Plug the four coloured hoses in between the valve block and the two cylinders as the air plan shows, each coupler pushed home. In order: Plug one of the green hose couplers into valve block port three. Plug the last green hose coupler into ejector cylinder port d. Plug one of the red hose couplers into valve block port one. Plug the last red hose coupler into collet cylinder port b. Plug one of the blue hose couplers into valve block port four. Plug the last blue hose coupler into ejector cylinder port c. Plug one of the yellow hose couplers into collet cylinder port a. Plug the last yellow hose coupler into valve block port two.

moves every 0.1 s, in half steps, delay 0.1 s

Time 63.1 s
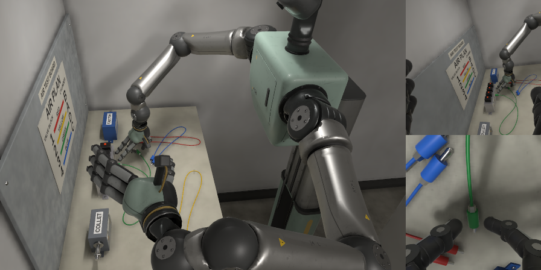C539 R442755537493599512414500449023t500479645i523603628m500519646r477596635e487644575 L474612368458509590586535537126t500576645i523426647m500426647r477426647e576631329

R495500506486524493500r500506495
R498500504493514496500r500506494
hold
hold
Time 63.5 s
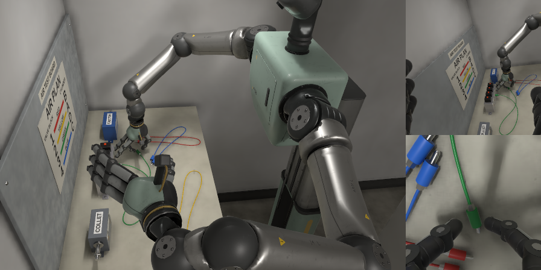C539 R441755537497600508410501457023t500479645i523602629m500519646r477600632e488644576 L473612368458509590586535537126t500576645i523426647m500426647r477426647e576631329

Rr500502498
Rr500502498
R503502499504500505500
R504506497512502508500
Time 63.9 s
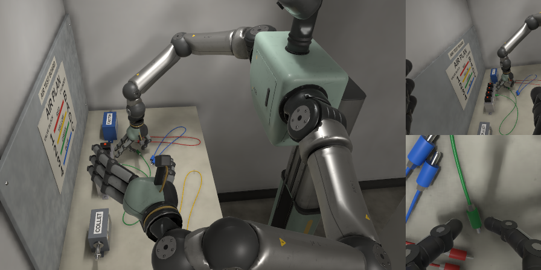C539 R441755537496599509410500457023t500479645i523602629m500519646r477598633e488644575 L474612368458509590586535537126t500576645i523426647m500426647r477426647e576631329

R505510494516504508500r500502498
R505510496516504508500
R505510498514502507500
R504510500509500505500r500503498
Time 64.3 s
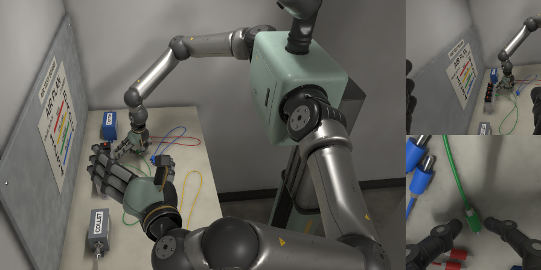C539 R441758536490597521409500459023t500479645i523602629m500519646r477596635e486647571 L473612368458509590586535537126t500576645i523426647m500426647r477426647e576631329

R504510502504500502500
R503510504r500504497e495502488
R501510503r500504496
R501508503500500500500
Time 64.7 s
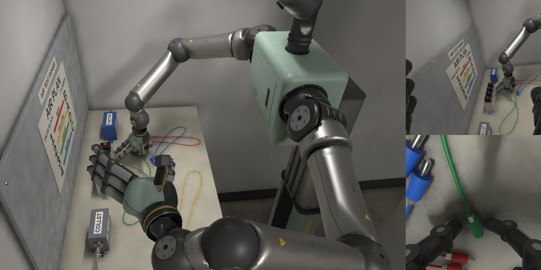C539 R441760536489597522409500459023t500479645i523602629m500519646r477600632e485647569 L474612368458509590586535537126t500576645i523426647m500426647r477426647e576631329

R504508502r500504497
R502498501
Rt500499501
Rr500501499
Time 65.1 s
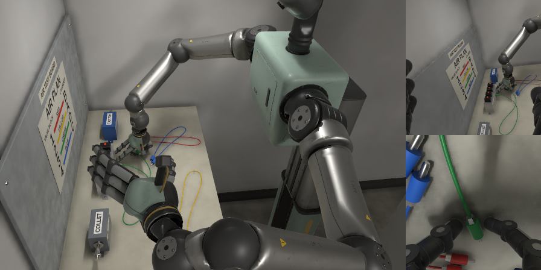C539 R441760536490597522409500459023t500479645i523602629m500519646r477603629e485648568 L474612368458509590586535537126t500576645i523426647m500426647r477426647e576631329

hold
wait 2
Rt500503500m500497500
Rt500505500m500495500
Rt500505500
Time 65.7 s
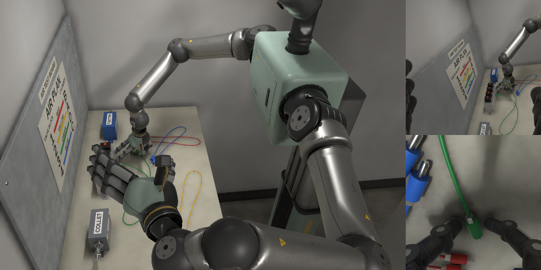C539 R442760536490597522409500459021t500479645i523602629m500518647r477603629e485648568 L474612368458509590586535537126t500576645i523426647m500426647r477426647e576631329

Rt500505500m500495500
Rt500505500m500495500
Rt500505500m500495500
Rt500502499m500496499
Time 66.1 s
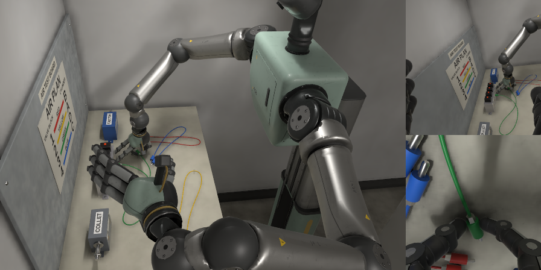C539 R442760536490597522409500459012t500484645i523602629m500514647r477603629e485648568 L474612368458509590586535537126t500576645i523426647m500426647r477426647e576631329

Rt500507496i500498502m500488494r500496503
Rt500513494i500496504m500480490r500494505
Rt500514493i500494505m500479489r500494505
Rt500514494i500494505m500479490r500494505
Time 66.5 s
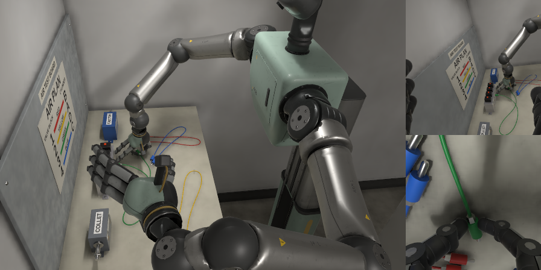C539 R441760536490597522409500459009t500485644i523600631m500512646r477598633e485648568 L473612368458509590586535537126t500576645i523426647m500426647r477426647e576631329

Ri500494505r500494505
Ri500493505r500493505
Ri500493505r500493504
Ri500493504r500495504
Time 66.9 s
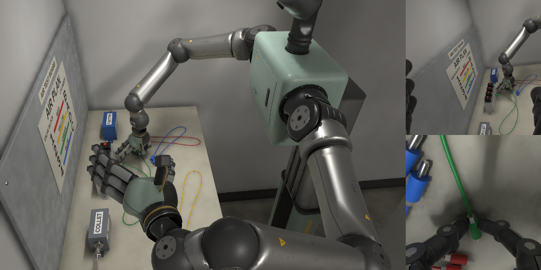C539 R442760536490597522409500459008t500486644i523591638m500512646r477589639e485648568 L474612368458509590586535537126t500576645i523426647m500426647r477426647e576631329

R503492504i500493504r500494504
R503476504i500493504r500494503
R502458510500494500500i500493504r500498501
R500444527499480502500i500494503r500499500
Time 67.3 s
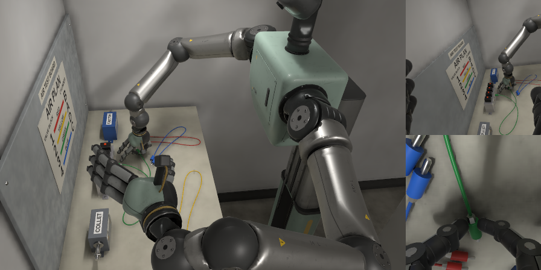C539 R442757536489597522409500458008t500486644i523584642m500512646r477583643e486645571 L473612368458509590586535537126t500576645i523426647m500426647r477426647e576631329

R495444549499464502500r500497501
R493460571499452502500
R492474586496444503500i500498501r500496502
R491482588496442503500e555466576
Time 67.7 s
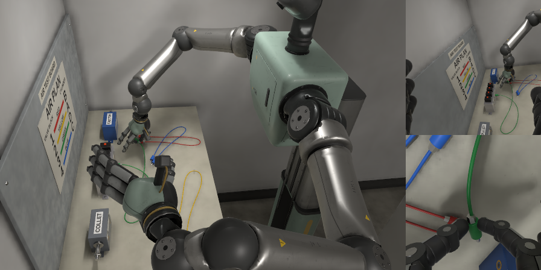C539 R440747548482597517425498433008t500486644i523579644m500512646r477580644e494637587 L474612368458509590586535537126t500576645i523426647m500426647r477426647e576631329

R489488587496442503500e555470564
R484492587496440503500e553478554
R483496590496440503500
R483500586495442502500
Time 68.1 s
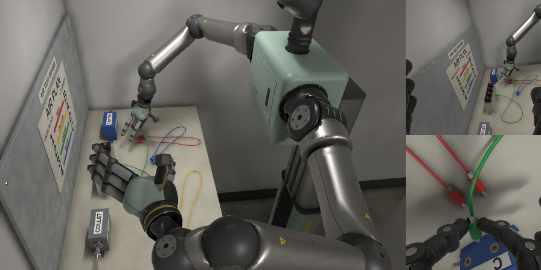C539 R436745566475597505461494408008t500486644i523578645m500511646r477579645e506631600 L474612369458509590586535537126t500576645i523426647m500426647r477426647e576631329

R480506586496440500500
R474512581496442500500
R466520566496448500500
R458528541497458501500
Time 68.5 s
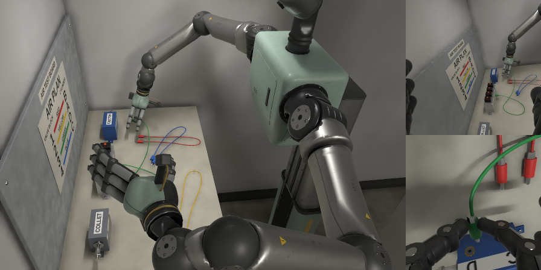C539 R431747584476597490504490401008t500486644i523578645m500511646r477579645e507632600 L474612369458510590586535537126t500576645i523426647m500426647r477426647e576631329

R459526519499472502500
R470516502
R483506498
hold
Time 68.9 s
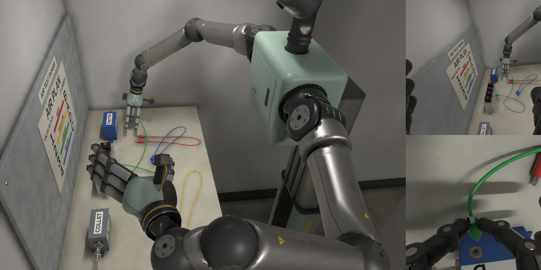C539 R423752587478596485521489403008t500486644i523578645m500511646r477579645e500637594 L473613368458510590586535537126t500576645i523426647m500426647r477426647e576631329

hold
hold
hold
R498498499
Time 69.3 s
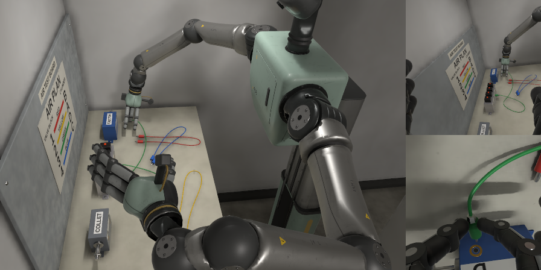C539 R422752588478596485521489403008t500486644i523578645m500511646r477579645e500637594 L474612369458510590586535537126t500576645i523426647m500426647r477426647e576631329

R495498497500502500500
R492498498500504500500
R494498499500506500500
R493498501500506500500
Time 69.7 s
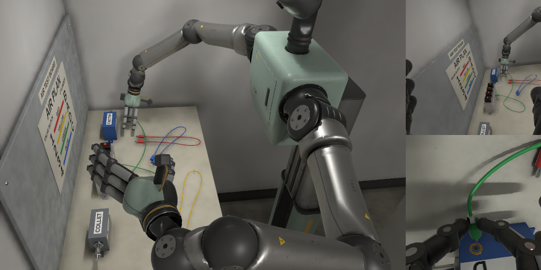C539 R421752587478596485519489402008t500486644i523578645m500511646r477579645e499637592 L473612368458509590586535537126t500576645i523426647m500426647r477426647e576631329

R490498502500506500500
R491498500
R492498498500502500500
R494496499
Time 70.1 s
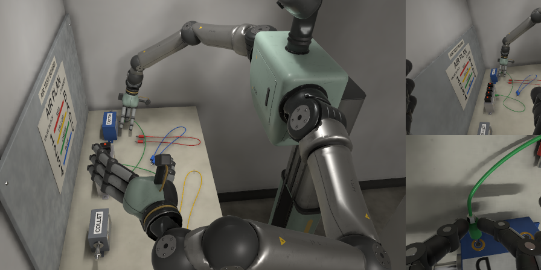C539 R418752587478596486515489402008t500486644i523578645m500511646r477579645e497638590 L473612369458510590586535537126t500576645i523426647m500426647r477426647e576631329

R494496499
R496498500
R498498499
R498498499
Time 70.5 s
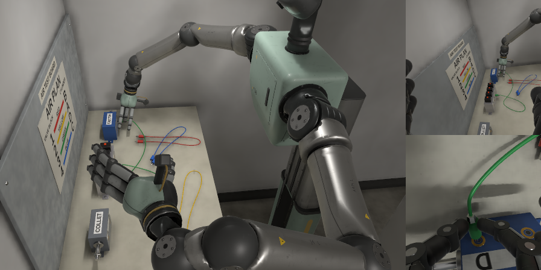C539 R417752587478596486515489402008t500486644i523578645m500511646r477579645e496639589 L473612368458510590586535537126t500576645i523426647m500426647r477426647e576631329

R496498500
R496498500
R496498500
R496498500
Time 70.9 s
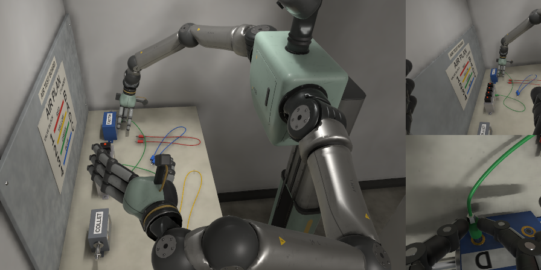C539 R416752587478597486515489402008t500486644i523578645m500511646r477579645e495639587 L474612369458509590586535537126t500576645i523426647m500426647r477426647e576631329

hold
hold
hold
hold
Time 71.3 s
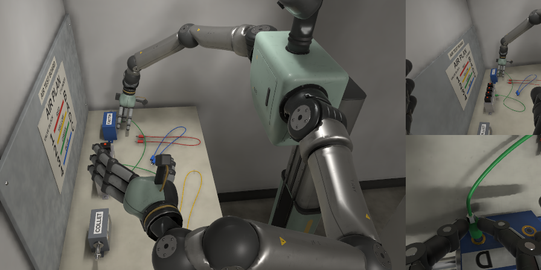C539 R415752587478597486515489402008t500486644i523578645m500511646r477579645e495639587 L474612369458509590586535537126t500576645i523426647m500426647r477426647e576631329

hold
R496498498
R495498497
R493496496
hold
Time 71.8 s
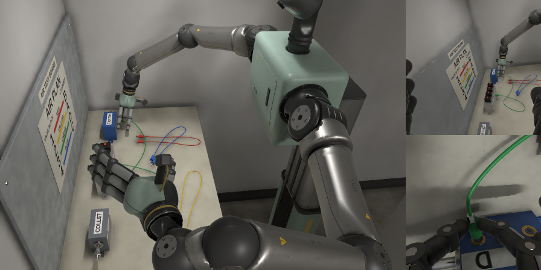C539 R415752587478597486515489402008t500486644i523578645m500511646r477579645e494640586 L474612369458509590586535537126t500576645i523426647m500426647r477426647e576631329

R493498496
R493498496
R491498495
R491496495
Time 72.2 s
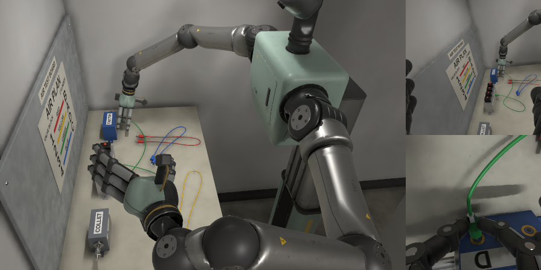C539 R415752586478597486515489402008t500486644i523578645m500511646r477579645e494640586 L474612369458509590586535537126t500576645i523426647m500426647r477426647e576631329

R491496495
R490496497
hold
hold
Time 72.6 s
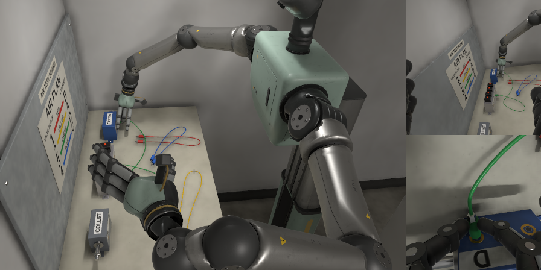C539 R415752586478597486516489402007t500487644i523578645m500511646r477578645e494640585 L474612369458509590586535537126t500576645i523426647m500426647r477426647e576631329

hold
hold
R495498497t500507498m500488495
R496498498t500501500m500499500
Rt500499500m500501500
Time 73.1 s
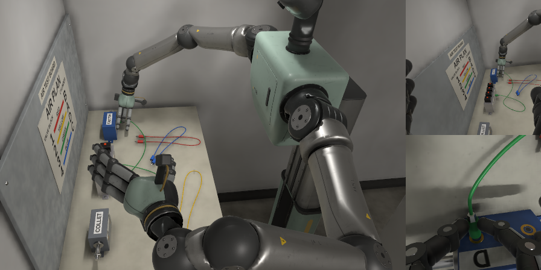C539 R415752586478597486516489402009t500486644i523578645m500512646r477578645e494640586 L474612369458509590586535537126t500576645i523426647m500426647r477426647e576631329

R498498499
R505498498t500499499m500500499
R510500498t500499500
R513504500t500497500m500502500
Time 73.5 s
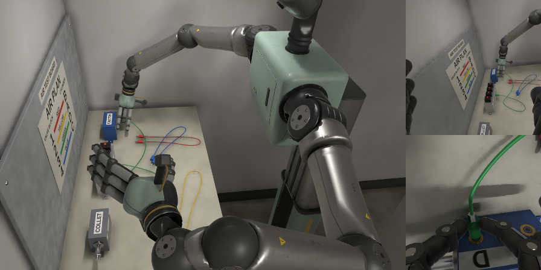C539 R415752586478596486516489402012t500485644i523578645m500514646r477578645e495639587 L473612368458510590586535537126t500576645i523426647m500426647r477426647e576631329

R515506501t500496500
Rt500497500
Rt500499500i500508496m500502500r500508496
Ri500514492m500502500r500514492
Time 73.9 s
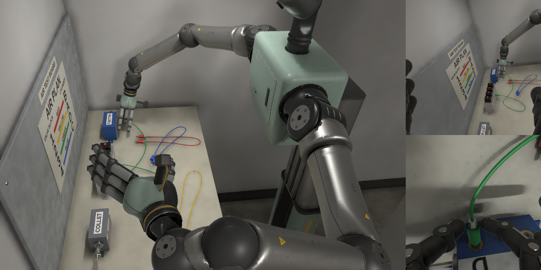C539 R417753586477596486515489402017t500482644i523582643m500516646r477582643e496639588 L474612369458510590586535537126t500576645i523426647m500426647r477426647e576631329

Rt500499500i500516491r500514492
Rt500499501i500513491r500513491
Ri500511492r500511492
R504498500i500504496m500501500r500508493
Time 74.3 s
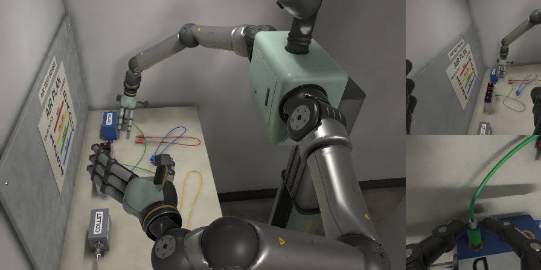C539 R417753586478596486515489402019t500481645i523597634m500517646r477598633e496640588 L473612368458509590586535537126t500576645i523426647m500426647r477426647e576631329

Ri500507494r500505495
Ri500504496r500503497
hold
Ri500503497
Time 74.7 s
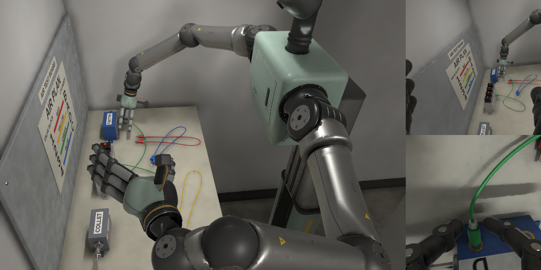C539 R417753586478596486515489402020t500480645i523600631m500518646r477602629e496639589 L474612369458510590586535537126t500576645i523426647m500426647r477426647e576631329

Ri500502498
R504498502t500504500m500497501
R503500504t500506500m500496501
Rm500495500
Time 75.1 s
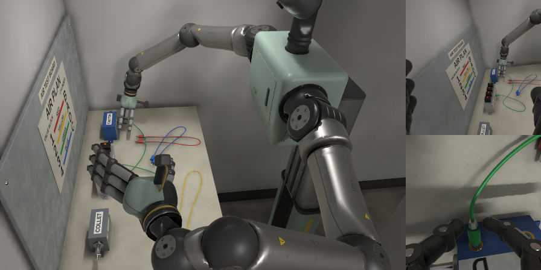C539 R417753586478596486515489402015t500483645i523602629m500516647r477602629e496639589 L473612368458509590586535537126t500576645i523426647m500426647r477426647e576631329

Rt500506500m500494500
R500496500t500506500m500494500
R497496496t500506500m500499500
R495496497t500508496i500498502m500487494r500498502
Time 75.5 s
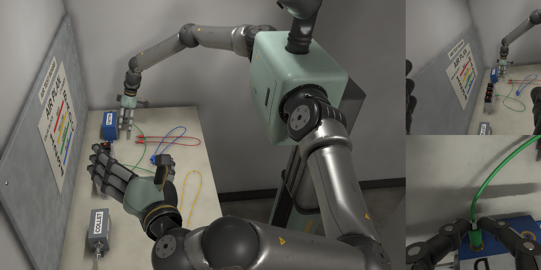C539 R417753586478597486515489402008t500488646i523602629m500513648r477602629e496640588 L474612369458510590586535537126t500576645i523426647m500426647r477426647e576631329

R491494495t500515492i500496504m500474486r500496504
R488494496t500522486i500494505m500463476r500494505
R487494495t500526484i500494505m500460472r500494505
R483494493i500494505r500494505
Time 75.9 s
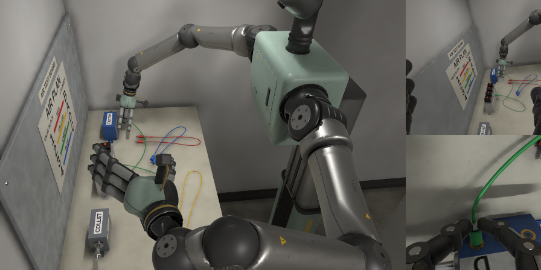C539 R416753586478597486515489402004t500490644i523597634m500511646r477597634e495640587 L474612369458509590586535537126t500576645i523426647m500426647r477426647e576631329

R480494494i500493505r500494505
R479494493i500493505r500493505
R479492493i500494504
R480492494i500494504
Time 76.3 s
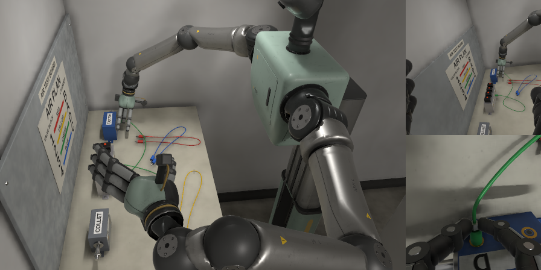C539 R415753586479597487515490402003t500490644i523589640m500511646r477590640e493641585 L474612369458509590586535537126t500576645i523426647m500426647r477426647e576631329

Rr500497502
Rr500496502
hold
hold
R489494494t500522487i500502499m500463476r500501499
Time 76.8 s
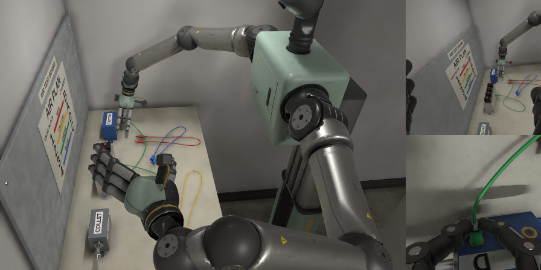C539 R415753586479597487515490402003t500490644i523585642m500511646r477585642e493641584 L474612369458509590586535537126t500576645i523426647m500426647r477426647e576631329

R497496496t500509495i500508495m500479489r500508495e507490508
R498496495t500494500i500512491m500500498r500513491
R497492496t500489501m500509500r500513491
R499478497t500489501m500511501r500511491
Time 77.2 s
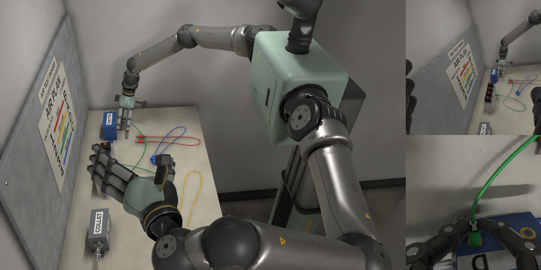C539 R415753585478597486515490402011t500485644i523593637m500513645r477596634e494639586 L473612368458510590586535537126t500576645i523426647m500426647r477426647e576631329

R509466496t500490501i500506495m500510501
R534462486501502503500t500496501i500505496m500503501r500502498
R553464471502504505500t500499500
R566480460503506506500t500501500i500505496
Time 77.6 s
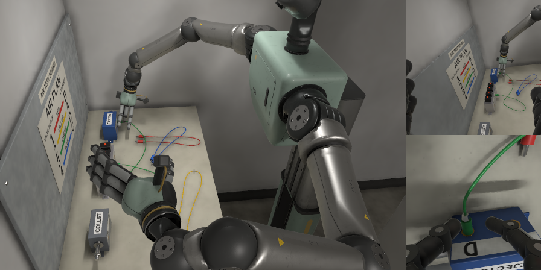C539 R422745581475596488513491401026t500477645i523595636m500521647r477600632e501633596 L473612368458509590586535537126t500576645i523426647m500426647r477426647e576631329

R572500452505508507500m500499500r500504496
R572516447507508508500
R568524447505506507500t500501500i500504497e523504516
R557530455505506507500i500504496e513504509
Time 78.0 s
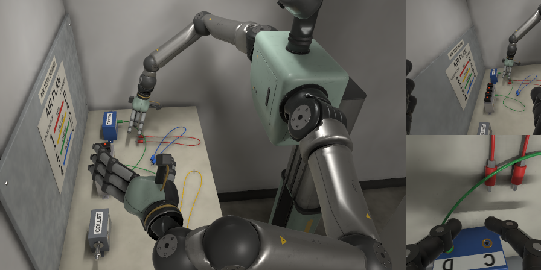C539 R436748571470595494509496400025t500478645i523598633m500520647r477600632e510632603 L474612369458509590586535537126t500576645i523426647m500426647r477426647e576631329

R543532468505506507500i500504496
R529532483503506506500
R513526493502504505500
R504514500501502503500i500501499
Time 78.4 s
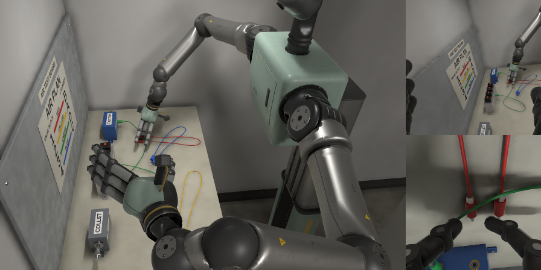C539 R442754566465594498504500400025t500478645i523602630m500520647r477600632e511635603 L474612368458509590586535537126t500576645i523426647m500426647r477426647e576631329

hold
R502498501
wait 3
R499498502
hold
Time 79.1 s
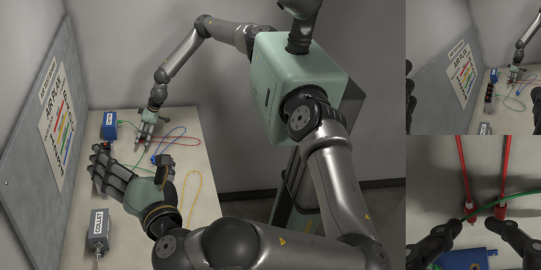C539 R442755567465594498504500400025t500478645i523602629m500520647r477600632e511635603 L474612368458509590586535537126t500576645i523426647m500426647r477426647e576632329

hold
hold
R502502501
R504506502501500498500
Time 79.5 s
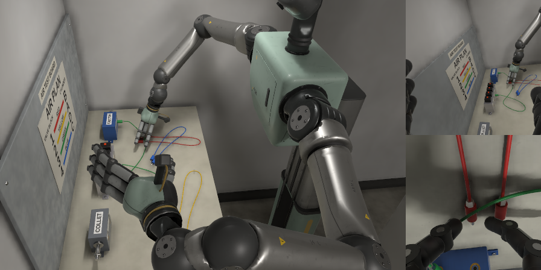C539 R441755567465594498504500400025t500478645i523602629m500520647r477600632e511635603 L474612368458509590586535537126t500576645i523426647m500426647r477426647e576632329

R504508505
R503510504
R504510502
R504510502501500498500
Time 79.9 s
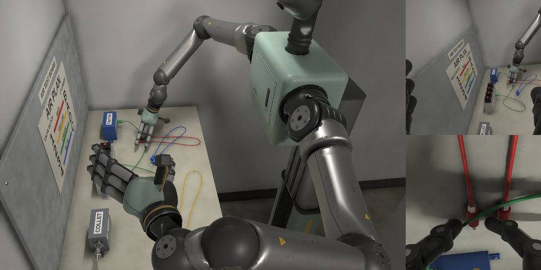C539 R442757567465594499504500400025t500478645i523602629m500520647r477600632e510636602 L473612368458509590586535537126t500576645i523426647m500426647r477426647e576632329

R504510502
R504510502
R504510502
R502508501
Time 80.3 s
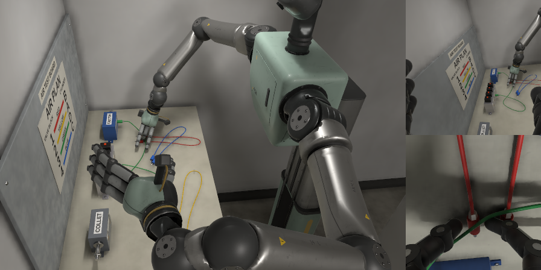C539 R442760567466594499504501400025t500478645i523602629m500520647r477600632e509637601 L473612368458509590586535537126t500576645i523426647m500426647r477426647e576632329

R500508500
R502498501
hold
hold
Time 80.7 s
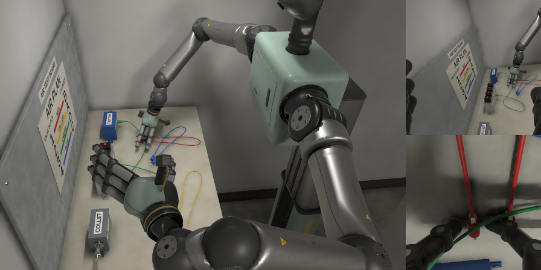C539 R442760567466594499504501400024t500478645i523602629m500520647r477600632e509637601 L474612368458509590586535537126t500576645i523426647m500426647r477426647e576632329

hold
hold
hold
Rt500502500m500498500r500503497
Rt500505500m500495500
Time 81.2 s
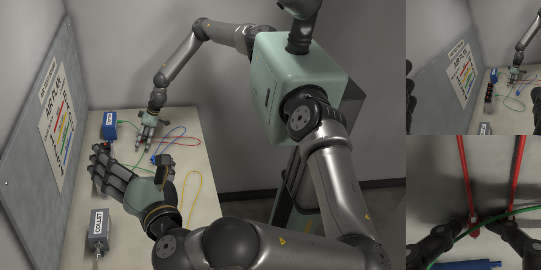C539 R442760567466594499504500400023t500479645i523602629m500519647r477599632e509637601 L474612368458509590586535537126t500576645i523426647m500426647r477426647e576632329

Rt500505500m500495500
Rt500505500m500494500
Rt500505500m500494500
Rt500505500m500494500
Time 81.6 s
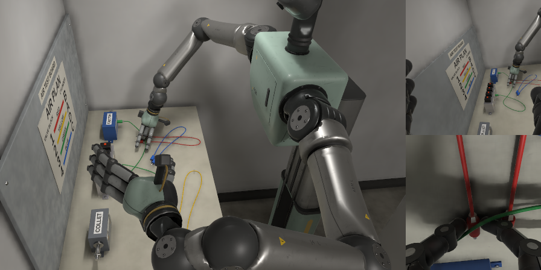C539 R442760567466594499504500400012t500484645i523602629m500514647r477599632e509637601 L474612368458509590586535537126t500576645i523426647m500426647r477426647e576632329

Rt500501500m500498500
Rt500507498i500499502m500490496r500502498
Rt500513495i500496504m500481491r500499500
Rt500517493i500494505m500475488r500496503
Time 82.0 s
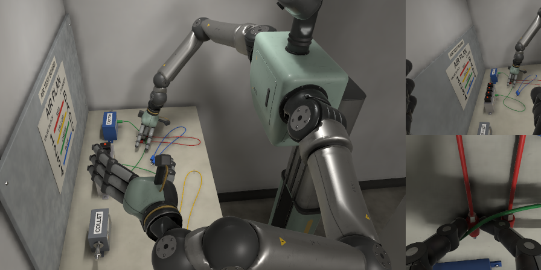C539 R442760567466594499504500400008t500486645i523600631m500512647r477596635e509637601 L474612368458509590586535537126t500576645i523426647m500426647r477426647e576632329

Ri500494505r500495504
R502490501i500494505r500496503
R503472499i500494505r500498502
R502454483i500493505r500498501
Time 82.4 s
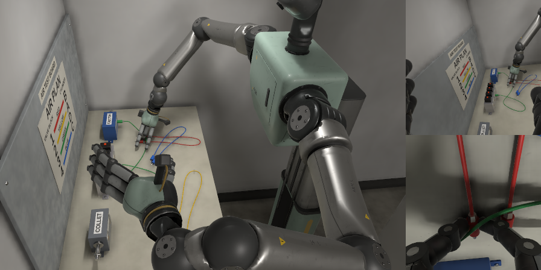C539 R442757567466594499504500400008t500486645i523594636m500512647r477591639e510636602 L473612368458509590586535537126t500576645i523426647m500426647r477426647e576632329

R504444457497498501500
R506446429
R508462412498498499500i500497502r500502499
R505476399496496500500i500496502e457498466
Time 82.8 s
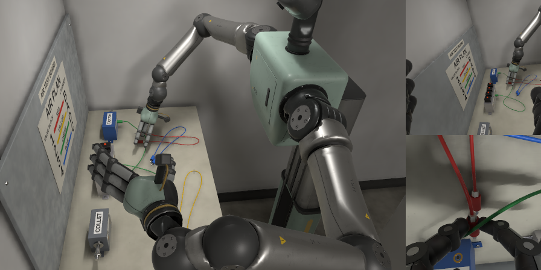C539 R443747553466594497505499400008t500486645i523589640m500511647r477586642e508634601 L474612369458510590586535537126t500576645i523426647m500426647r477426647e576632329

R505484395496496500500
R506488397496496500500
R509492396496496498500i500496502
R508494398496496500500
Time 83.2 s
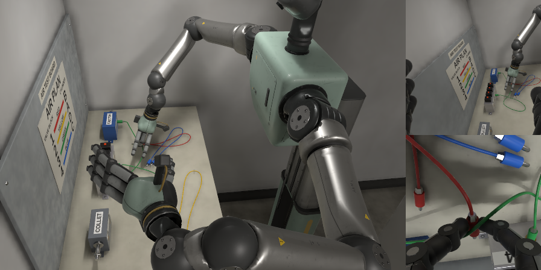C539 R444745531467594493508496400008t500486645i523584642m500511647r477588641e498635592 L473612368458510590586535537126t500576645i523426647m500426647r477426647e576631329

R508494394496496500500e449512438
R505496395496496500500i500497501e450514431
R502500393496494500500e452514428
R499506394496494500500i500497501
